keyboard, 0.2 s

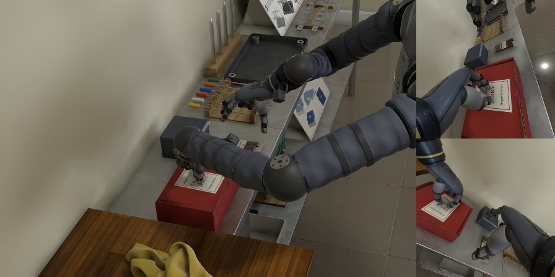R 26 1000 1518, -19 98 7, -92 -21 34, 96, tips 15 -7 124, 24 105 125, 6 103 125, -10 41 65, -21 39 59. L -101 1087 1412, 2 100 5, 11 5 -99, 13, tips 15 -33 124, 23 -61 126, 6 -61 125, -10 -40 66, -21 -39 59. Camera 1182, -4 57 82, 100 7 0

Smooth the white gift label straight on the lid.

L> d14 r7 s4
